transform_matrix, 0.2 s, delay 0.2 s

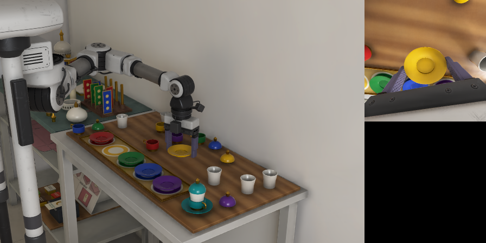R 651 -126 835, 0 0 -100, 34 -94 0, 90. Base. Camera -272 -1380 1555, 55 75 -37, 81 -59 1
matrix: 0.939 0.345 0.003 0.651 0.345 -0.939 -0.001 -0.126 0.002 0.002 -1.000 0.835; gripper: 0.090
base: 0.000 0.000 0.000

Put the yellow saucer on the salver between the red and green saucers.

matrix: 0.939 0.345 -0.001 0.607 0.345 -0.939 0.000 -0.037 -0.001 -0.001 -1.000 0.849; gripper: 0.084
